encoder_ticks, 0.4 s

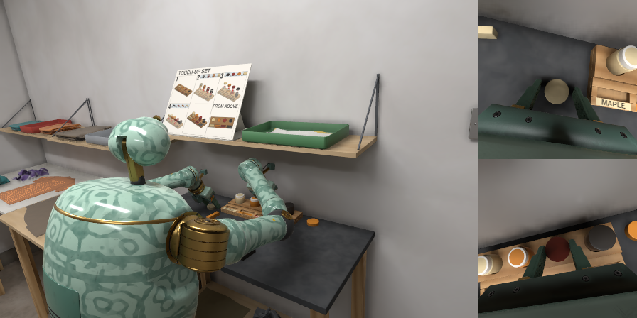R joints 84 6 -58 75 68 -112 -91, 695 -34 65, 57 -1 -82, -2 -100 0, 45. L joints 75 47 -61 108 76 -98 -98, 625 239 18, 56 -1 -83, -2 -100 0, 62. Torso joints 203. Base. Camera -309 -704 613, 74 61 -28, 61 -79 -9
3004,2115,1393,2904,2821,776,1013,45,2904,2584,1358,3278,2910,938,933,62,203,0,0,2048

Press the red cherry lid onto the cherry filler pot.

3001,2112,1391,2888,2818,789,1003,35,2904,2583,1357,3275,2910,939,931,62,203,0,0,2048
